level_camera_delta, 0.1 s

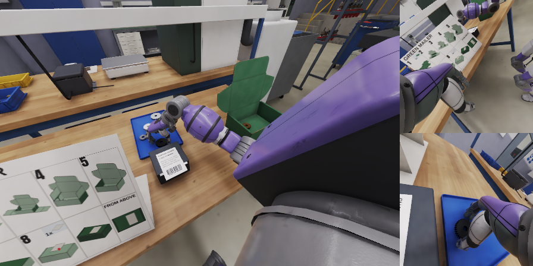R -183 466 410, -1 100 0, -98 -1 18, 61, tips 15 8 124, 24 84 126, 6 85 125, -10 40 66. L -356 350 -267, 0 100 0, -9 0 -100, 42, tips 15 -18 124, 21 -75 125, 4 -75 126, -13 -76 122. Base. Head -50 45. Camera 484, 0 71 71, 100 0 0

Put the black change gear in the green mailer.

R502505500499500499483t500505500i500496500m500496500r500500500 L500500501t500500500i500501500m500501500r500501500 B500500500 E501500
